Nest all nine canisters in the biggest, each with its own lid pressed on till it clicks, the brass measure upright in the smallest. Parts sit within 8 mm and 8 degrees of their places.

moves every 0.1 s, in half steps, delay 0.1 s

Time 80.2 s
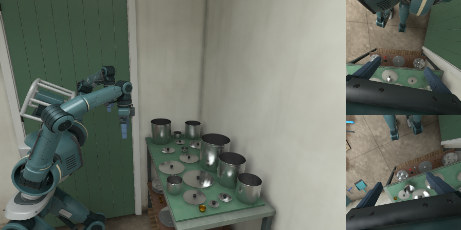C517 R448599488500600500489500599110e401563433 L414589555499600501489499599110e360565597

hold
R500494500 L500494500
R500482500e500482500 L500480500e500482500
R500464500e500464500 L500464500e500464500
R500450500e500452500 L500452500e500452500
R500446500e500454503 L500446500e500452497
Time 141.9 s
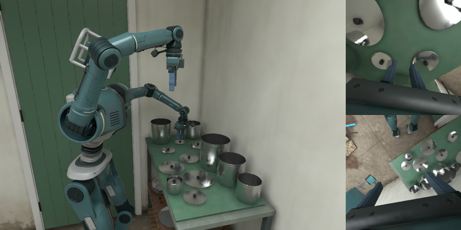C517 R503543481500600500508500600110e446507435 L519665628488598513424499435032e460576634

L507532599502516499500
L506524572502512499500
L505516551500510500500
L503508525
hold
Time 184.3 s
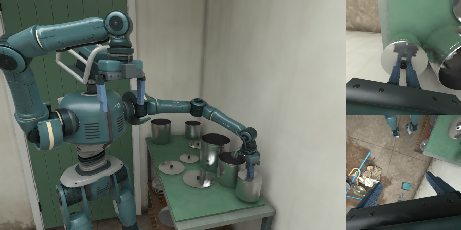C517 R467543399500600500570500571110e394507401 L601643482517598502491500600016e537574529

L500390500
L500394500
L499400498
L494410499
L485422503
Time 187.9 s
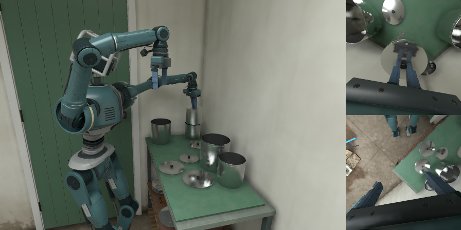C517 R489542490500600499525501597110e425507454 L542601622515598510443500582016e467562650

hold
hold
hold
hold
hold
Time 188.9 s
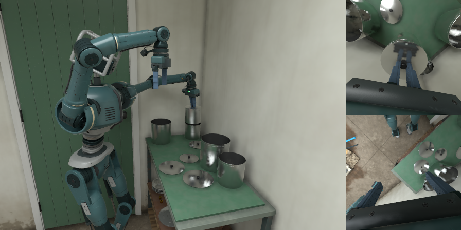C517 R489543489500600499525500597110e425507454 L542601622514598510442500582016e468562650

L505502568500488500500
L508506589500486500500
L510510602500482500500
L512512608502480499500
L511516611502480499500
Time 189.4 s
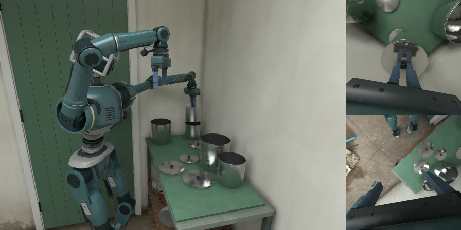C517 R489543489500600500525500597110e425507454 L545604645513598512431500573016e465564652

L511520611502480499500
L511528606500480500500
L511536601500482497500
L508544583502484499500
L506548562502488499500
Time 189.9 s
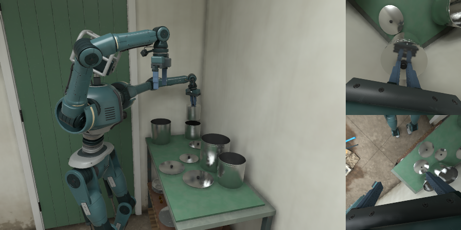C517 R489543489500600500525500597110e425507454 L547611670511598514421500561016e468566651

L505542534500494500500
L502532513500498500500
L501516502
hold
hold
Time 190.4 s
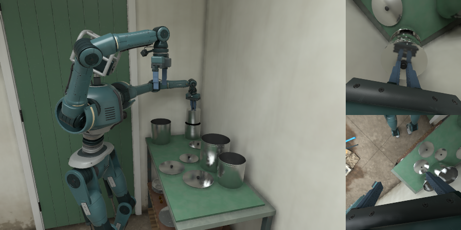C517 R489543489500600499525500597110e425507454 L548620677510598515418500558016e470569649

hold
hold
hold
L500494497
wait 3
L497508500
L496518501e495500504
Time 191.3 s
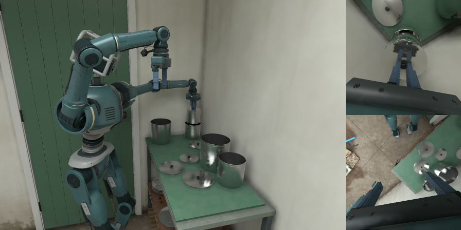C517 R489543489500600499525501597110e425507454 L548620676510598515418500558016e470569649

L497530502e497504502
L498536501e497510502
L498556501500498500500e500516500
L500570500e502516496
L500578500
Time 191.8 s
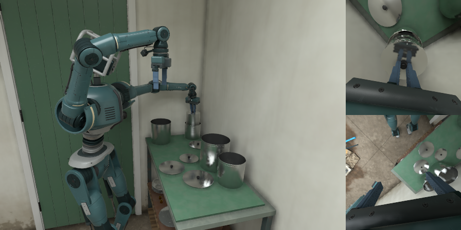C517 R489543489500600499525501597110e425507454 L548634677511598514418501557016e470572650

L500578497
L500574497
L499566498
L500546500
L500530500502500499510
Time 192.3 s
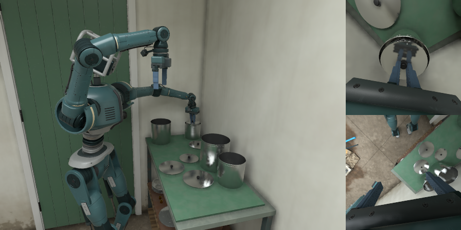C517 R489543489500600499525500597110e425507454 L548652677510598514418500557016e473578647

L500512500502500499506
hold
hold
hold
hold
hold
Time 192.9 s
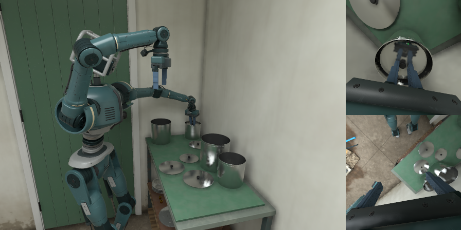C517 R489543489500600500525500597110e425507454 L548654676511598515418500557022e473579647

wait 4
L498484501
L499466498500500500511
L497454485
L495454466
L491468437498500501500
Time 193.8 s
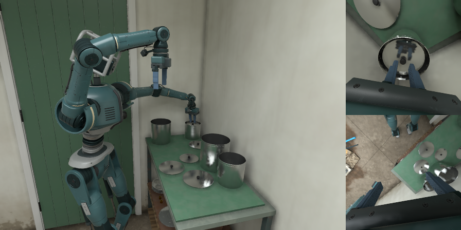C517 R489543489500600500525500597110e425507454 L547647675511598515418501557033e469575650

L488484409
L487502393
L486512389
L485522387
L484528390
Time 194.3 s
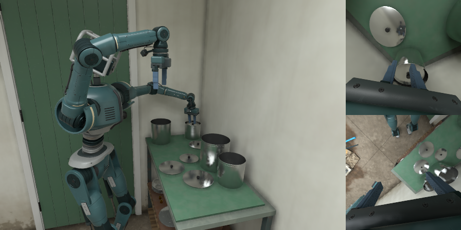C517 R489543489500600500525500597110e425507454 L543646647511598515418501557033e466574653

L486532389e523500488
L487532391e530500480
L487534391e534500478
L485536395501500502500
L487536393
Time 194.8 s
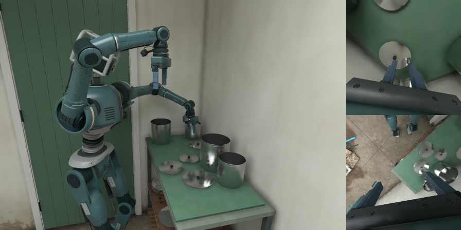C517 R489543489500600500525500597110e425507454 L540654622511598515418501557033e473574647

L487538393
L487540393
L485542395
L487540398
L487538403e545518440
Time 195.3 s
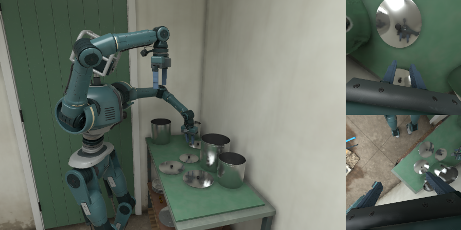C517 R489543489500600499525500597110e425507454 L535665594510598515418500557033e484579635

L490530425e535508450
L492522449e521508467
L497510475
L499504491
hold
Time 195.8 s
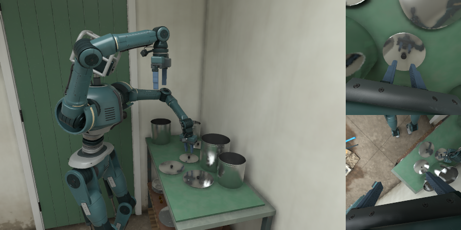C517 R489543489500600500525500597110e425507454 L533670580511598515418500557033e490581627

hold
L501518502
L504538502
L502546503
L503540500
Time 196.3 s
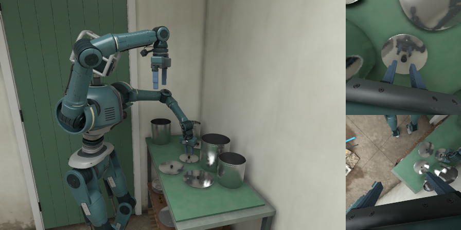C517 R489543489500600499525500597110e425507454 L534677580510598515418500557033e490584625

L500532500
L500526500
hold
hold
L500504500
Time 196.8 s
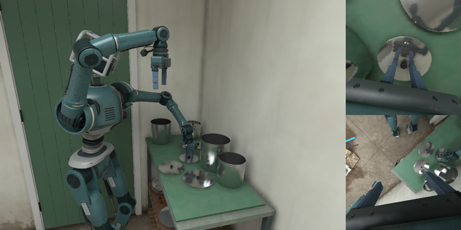C517 R489543489500600500525500597110e425507454 L534681580510598515418500557033e491587624

L500504500500500500467
hold
hold
hold
hold
hold
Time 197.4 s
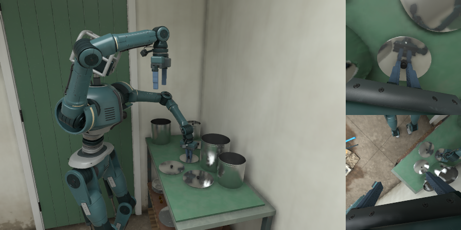C517 R489543489500600500525500597110e425507454 L534681580510598515418500557016e491587623

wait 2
L500486503
L501466509
L506438522
L510424537
L515418551
L516420560
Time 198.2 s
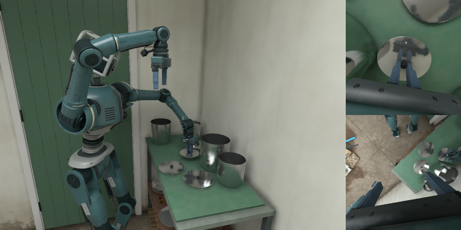C517 R489543489500600500525500597110e425507454 L536666587511598515418500557016e487579632

L518424566
L518428569e469470540
L520430572500500500500e467472536
L521432573e470472530
L522436578
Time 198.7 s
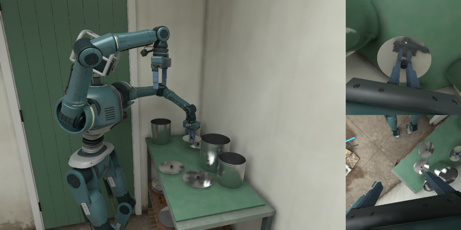C517 R489543489500600500525500597110e425507454 L541647606511598515418500557016e478572642

L522438578
L523442580500500500500
L522448581
L519464570
L518480559
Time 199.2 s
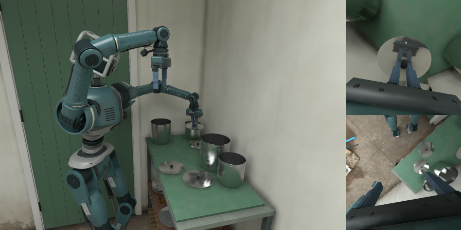C517 R489543489500600500525500597110e425508454 L547634624510598514418500557016e473569647

L512502536
L507514520
L502514506
hold
hold
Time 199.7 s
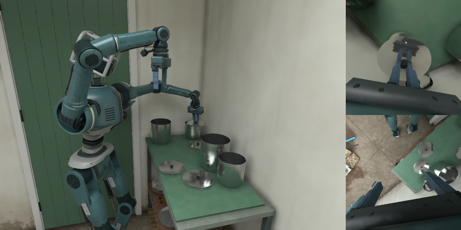C517 R489543489500600500525500597110e425508454 L549635631510598515418500557016e473570647

hold
hold
L500500520
L499500543
L497502571
L497504591
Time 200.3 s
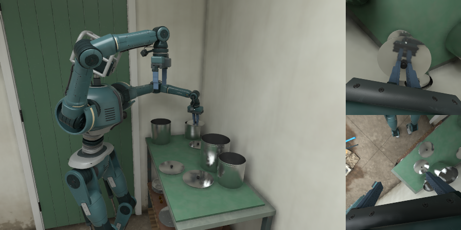C517 R489543489500600500525500597110e425508454 L549635638510598515418500557016e471571648

L495506602
L498510606e486500508
L498516606
L498520603
L498528593502500499500
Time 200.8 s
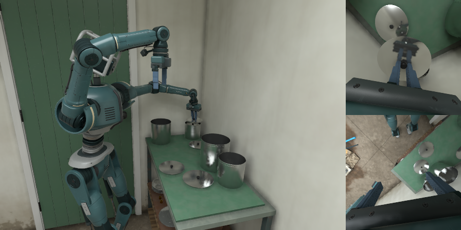C517 R489543489500600500525500597110e425507454 L549638663510598514418500557016e469572650

L498534578
L500536547
L501532522
L502518506
hold
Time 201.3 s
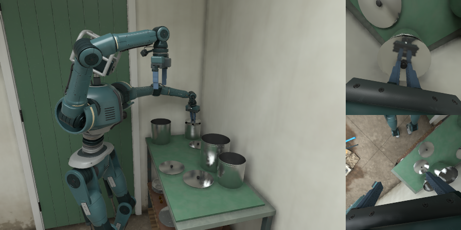C517 R489543489500600500525500597110e425507454 L548647677510598515418500557016e472576647

hold
L499500498
hold
hold
L500506500
L499514498
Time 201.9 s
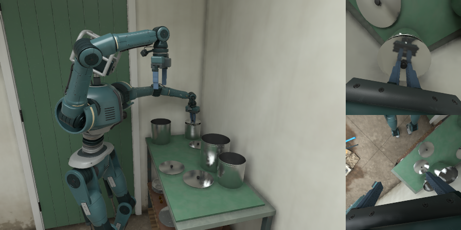C517 R489543489500600500525500597110e425507454 L548647677510598515418500557016e472576647

L499518498
L500516500
L500516500
L500516500
L500522500
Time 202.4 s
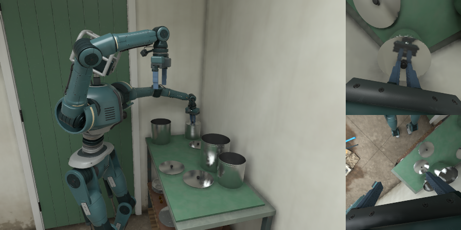C517 R489543488500600500525500597110e425507454 L548650677511598515418500557016e473578647

L500530500
L500536500
L500540500498502501500
hold
hold
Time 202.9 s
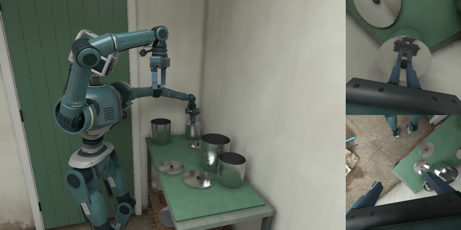C517 R488543488500600500525500597110e425507453 L548650677512598516418501557016e473578646

hold
L500524500
L500506500
L499478496
L497446490498502501500
L492412476499502498500
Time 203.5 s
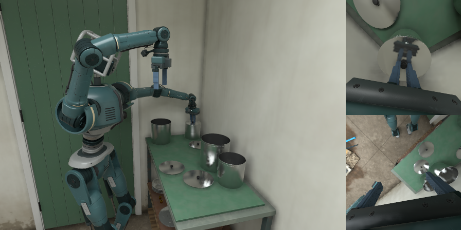C517 R490543489500600499525501597110e425507454 L548647676510598515419500558016e471576648

L488398459499504498500
L486398446499506498500
L484404437500508500500
L481408430500508500500
L479412424500508500500
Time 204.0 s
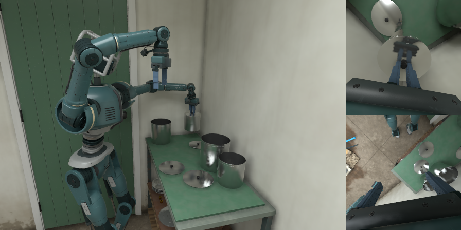C517 R489543489500600499525501597110e425507454 L544623663511598515422499562016e463570654

L479416421499508498500e483484507
L478422419499510498500e492478503
L480426418499510498500e496484501
L480430418500508500500e502484496
L483440429500508500500
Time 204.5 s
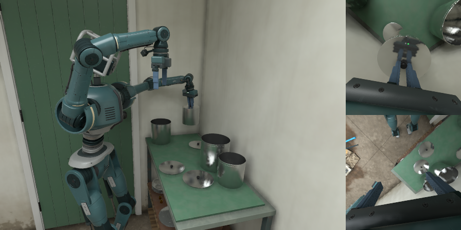C517 R489543489500600499525501597110e425507454 L538602641512598513427500568016e461566655

L485450442500508500500
L488464457
L492476471500502500500
L497486485
L498492494
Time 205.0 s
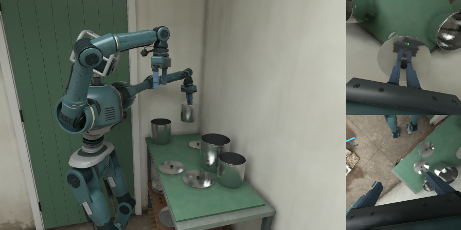C517 R489543489500600499525501597110e425507454 L536596633513598513429500570016e463563654

hold
hold
B501498496
B505494484
B511487466
B516480450
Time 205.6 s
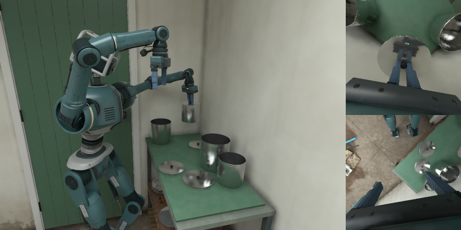C517 R488542480500600499531501595110e423507450 L544596620514598512433500575016e469564648

B519475438
B521473432
B521473430
B520475435
B517478445
